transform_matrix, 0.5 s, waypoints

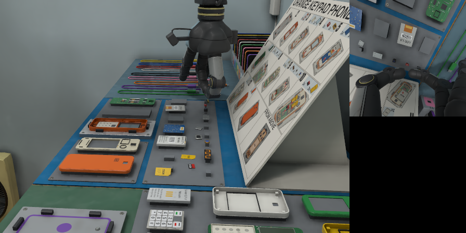R 885 60 36, 0 3 -100, -30 95 3, 5, tips 0 -17 157, 30 123 158, 0 12 159, -30 123 158. Camera 866 -776 293, -7 93 -35, 100 7 0
matrix: -0.955 -0.297 -0.003 0.885 -0.297 0.954 0.027 0.060 -0.005 0.027 -1.000 0.036; gripper: 0.005; thumb: 0.000 -0.017 0.157; index: 0.030 0.123 0.158; middle: 0.000 0.012 0.159; ring: -0.030 0.123 0.158

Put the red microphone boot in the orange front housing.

matrix: -0.959 -0.285 -0.005 0.886 -0.285 0.958 0.019 0.060 -0.001 0.019 -1.000 0.013; gripper: 0.008; thumb: 0.000 -0.017 0.158; index: 0.030 0.124 0.157; middle: 0.000 0.015 0.160; ring: -0.030 0.124 0.157
